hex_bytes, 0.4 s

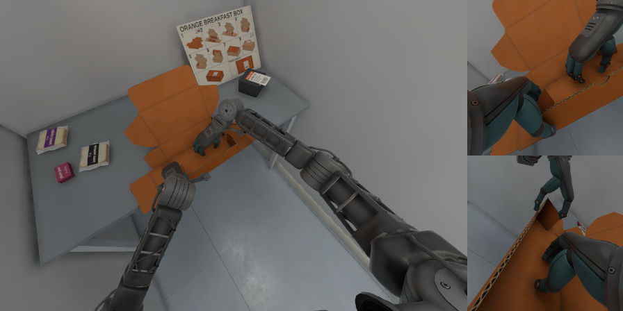R -105 617 381, -9 99 12, -84 -1 -54, 45, tips 15 17 124, 21 77 126, 4 77 125, -12 77 122. L -189 590 240, 3 99 13, 62 9 -78, 47, tips 15 -16 125, 21 -77 125, 4 -77 125, -13 -78 122. Base. Camera 1435, 0 87 50, 100 0 0

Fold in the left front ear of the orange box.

8008008008008008007DB80080080080C7F97F480080080080080080078186A7E78008008008E9800800800800800800800800800800800800800800800
